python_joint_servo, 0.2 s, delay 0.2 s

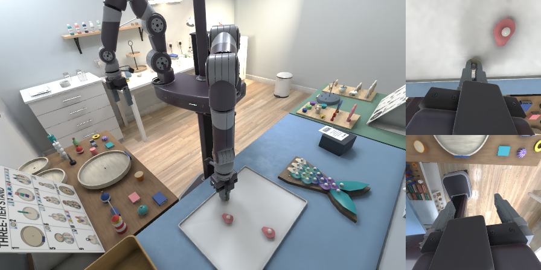R joints 27 -5 23 135 0 27 -27, 260 -289 1099, 0 0 -100, 0 -100 0, 94. L joints 27 41 54 85 23 0 14, 325 322 829, 0 0 -100, 90 -44 0, 13. Torso joints 828. Base. Camera 753 564 1489, -65 -49 -58, -55 83 -8
right.servo_j([0.469, -0.079, 0.403, 2.353, 0.001, 0.466, -0.470])
right.gripper.move(0.094)
left.servo_j([0.464, 0.715, 0.937, 1.487, 0.400, -0.001, 0.251])
left.gripper.move(0.013)
torso.move(0.828)
base.move(0.000, 0.000, 0.000)

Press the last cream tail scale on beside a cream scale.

right.servo_j([0.470, -0.079, 0.403, 2.353, 0.001, 0.465, -0.471])
left.servo_j([0.466, 0.697, 0.903, 1.539, 0.399, -0.001, 0.250])
left.gripper.move(0.000)
base.move(0.000, 0.000, -0.001)
